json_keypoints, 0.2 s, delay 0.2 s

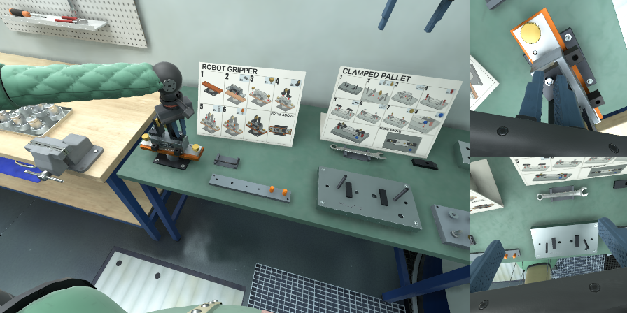R 860 -349 1329, 0 0 -100, 0 -100 0, 110. L 678 289 1014, 0 0 -100, -64 77 0, 13. Base. Head 8 49. Camera 142 12 1557, 64 10 -76, 15 -99 0
{"right": {"points": [859.9, -349.1, 1448.7, 859.7, -284.3, 1328.6, 859.7, -414.3, 1328.8]}, "left": {"points": [677.9, 289.0, 1134.1, 667.2, 301.6, 1014.1, 688.7, 275.9, 1014.2]}, "base": [0.0, 0.0, 0.000], "head": [0.148, 0.861]}

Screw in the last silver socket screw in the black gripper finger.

{"right": {"points": [859.9, -349.1, 1448.5, 859.8, -284.2, 1328.5, 859.8, -414.2, 1328.6]}, "left": {"points": [677.5, 289.2, 1133.9, 660.8, 289.2, 1013.9, 694.3, 288.8, 1013.9]}, "base": [0.1, 0.0, 0.000], "head": [0.148, 0.860]}
